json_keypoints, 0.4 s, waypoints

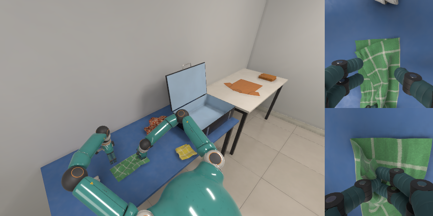R 556 -48 55, 44 -3 -90, -90 3 -44, 0, tips 0 -6 145, 12 4 147, -12 1 147. L 575 154 174, 1 -1 -100, 100 -8 1, 40, tips 0 29 146, 12 -28 146, -12 -28 147. Base. Camera -150 317 1011, 64 -53 -56, -65 -76 -1
{"right": {"points": [503.6, -43.6, 162.9, 565.4, -48.1, 59.7, 547.5, -47.5, 50.8], "thumb": [0.0, -5.8, 144.8], "index": [11.5, 3.9, 147.0], "middle": [-11.5, 0.7, 146.9]}, "left": {"points": [574.8, 154.5, 293.9, 605.1, 151.6, 174.1, 545.7, 156.2, 173.8], "thumb": [0.0, 28.8, 145.6], "index": [11.5, -28.2, 146.4], "middle": [-11.5, -27.6, 146.6]}, "base": [0.0, 0.0, 0.000]}

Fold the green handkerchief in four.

{"right": {"points": [468.6, -41.3, 127.7, 548.7, -45.5, 37.8, 532.7, -45.1, 25.8], "thumb": [0.0, 25.7, 122.1], "index": [11.5, -24.1, 129.6], "middle": [-11.5, -25.6, 128.9]}, "left": {"points": [575.0, 154.4, 293.8, 605.4, 151.5, 173.9, 545.8, 156.1, 173.6], "thumb": [0.0, 28.9, 145.6], "index": [11.5, -28.5, 146.3], "middle": [-11.5, -27.7, 146.5]}, "base": [0.2, -0.1, 0.000]}
